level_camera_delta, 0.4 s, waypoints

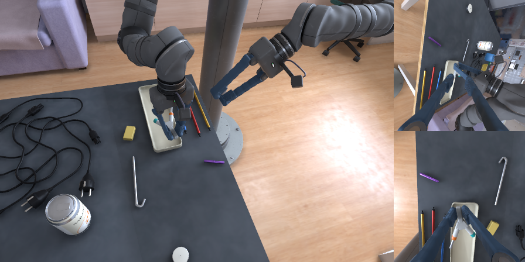R -25 538 390, 3 100 -9, -86 -2 -50, 12. L 95 420 429, -70 66 -27, -61 -75 -25, 30. Camera 608, 6 80 59, 100 -8 0

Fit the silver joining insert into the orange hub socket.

R482528520499503501488 L500500500500500500499
